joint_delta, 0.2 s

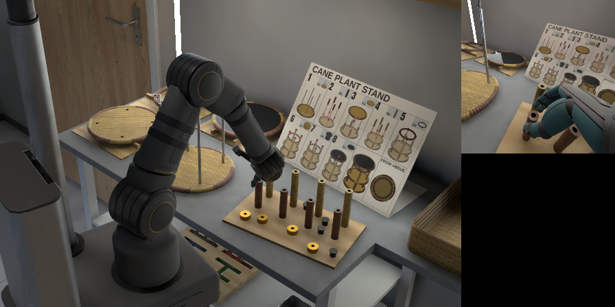R joints -15 27 -9 124 107 33 -93, 468 162 94, -11 49 -86, 97 23 0, 32, tips 13 17 105, 18 61 106, 3 62 105. Torso joints 583. Base. Camera -338 -874 1005, 48 70 -53, 83 -56 1

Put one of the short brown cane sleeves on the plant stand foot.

R500528501495539508460501t500500500i500500500m500500500
